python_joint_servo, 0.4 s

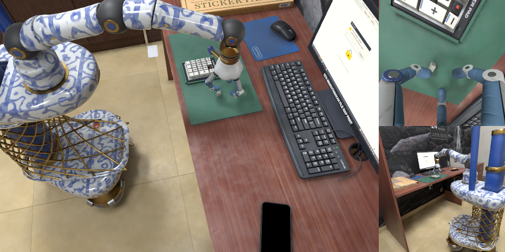R joints 8 65 -2 39 2 77 -13, 693 -101 788, -1 0 -100, 100 6 -1, 44, tips 0 -30 133, 26 15 132, -26 15 133. Torso joints 413. Base. Camera 563 -784 1672, -1 52 -85, 100 -6 -4
arm.servo_j([0.144, 1.135, -0.042, 0.679, 0.039, 1.338, -0.233])
arm.gripper.move(0.044)
arm.move_thumb(0.000, -0.030, 0.133)
arm.move_index(0.026, 0.015, 0.132)
arm.move_middle(-0.026, 0.015, 0.133)
torso.move(0.413)
base.move(0.000, 0.000, 0.000)

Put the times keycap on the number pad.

arm.servo_j([0.142, 1.142, -0.042, 0.700, 0.039, 1.309, -0.233])
